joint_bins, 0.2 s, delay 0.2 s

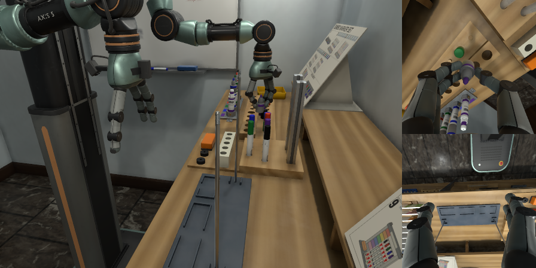R joints -32 2 135 1 -103 -89, 243 -242 997, 0 0 -100, 0 100 0, 126, tips 0 -75 146, 12 74 147, -12 74 147. L joints 11 -1 81 -1 -91 41, 480 230 914, 1 0 -100, -76 -65 0, 19, tips 0 17 145, 12 -20 146, -12 -19 146. Torso joints 930. Base. Camera 487 -690 1201, -21 89 -41, 97 22 -2

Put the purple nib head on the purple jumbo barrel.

128 128 128 128 128 128 255 128 128 128 128 128 128 128 128 128 110 152 154 152 122 213 9 128 128 128 128 128 128 128 128 128 128 128 128 128
